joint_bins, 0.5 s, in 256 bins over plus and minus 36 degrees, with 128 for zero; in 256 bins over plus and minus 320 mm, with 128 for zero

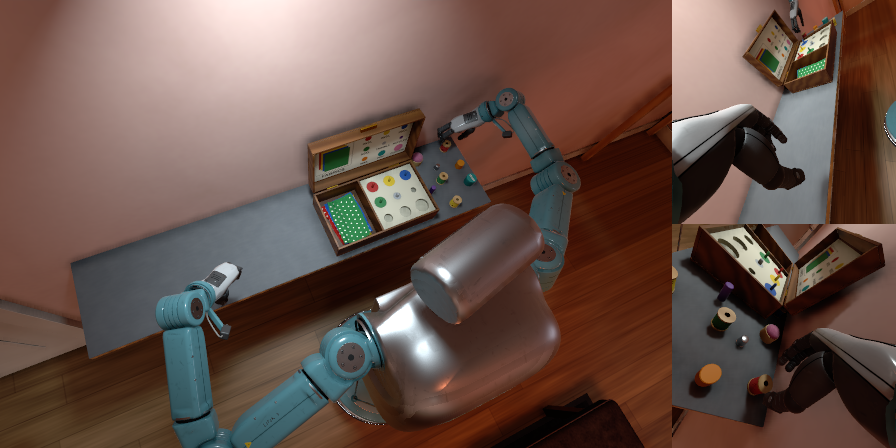R joints 76 56 -58 60 107 -77 -80, 579 -413 77, 13 -4 -99, 28 96 0, 47, tips 15 16 124, 21 78 125, 4 77 125. L joints 114 111 -89 123 113 -73 -34, 337 420 183, 0 1 -100, -70 71 0, 30, tips 15 -16 124, 15 -78 125, 6 -43 74. Torso joints 251. Base. Camera 69 347 1136, 32 -23 -92, -40 -91 9

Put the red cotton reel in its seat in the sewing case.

117 121 126 116 130 138 114 123 128 128 128 128 128 128 128 128 128 128 128 128 128 128 128 128 79 128 128 128 128 128 128 128 128 128 128 128 128 128
